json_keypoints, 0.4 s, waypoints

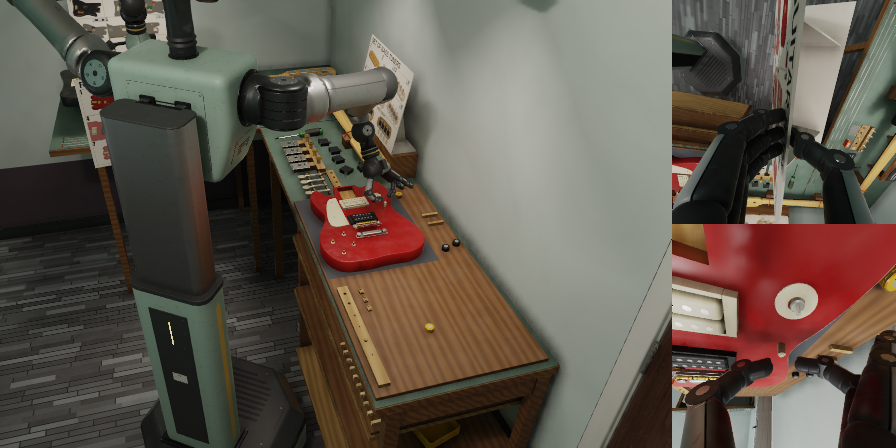R 501 -395 77, -26 -45 -85, 86 -51 1, 22, tips 0 -21 129, 23 101 131, 0 19 130, -23 101 131. L 434 415 400, 5 5 -100, 72 69 7, 0, tips 0 9 144, 23 -6 145, 0 -6 146, -23 -6 146. Base. Camera -1059 -747 1122, 77 26 -59, 33 -94 2
{"right": {"points": [531.4, -340.8, 179.7, 482.7, -384.4, 76.9, 518.4, -405.8, 77.5], "thumb": [0.0, -20.6, 128.8], "index": [23.0, 100.5, 131.1], "middle": [0.0, 18.7, 130.3], "ring": [-23.0, 101.1, 130.6]}, "left": {"points": [427.9, 408.7, 520.0, 441.6, 421.7, 401.0, 427.3, 407.8, 399.6], "thumb": [0.0, 9.0, 143.7], "index": [23.0, -6.2, 145.5], "middle": [0.0, -6.2, 145.6], "ring": [-23.0, -6.2, 145.7]}, "base": [0.0, 0.0, 0.000]}

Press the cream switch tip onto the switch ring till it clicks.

{"right": {"points": [501.3, -388.9, 207.9, 484.7, -381.8, 87.4, 520.0, -403.6, 88.5], "thumb": [0.0, -20.5, 128.8], "index": [23.0, 102.7, 128.9], "middle": [0.0, 18.8, 130.2], "ring": [-23.0, 103.3, 128.5]}, "left": {"points": [426.2, 406.7, 522.1, 440.3, 419.9, 403.2, 426.0, 406.0, 401.6], "thumb": [0.0, -12.7, 130.9], "index": [23.0, 6.9, 138.6], "middle": [0.0, 6.9, 138.7], "ring": [-23.0, 7.0, 139.5]}, "base": [-0.1, 0.0, 0.000]}
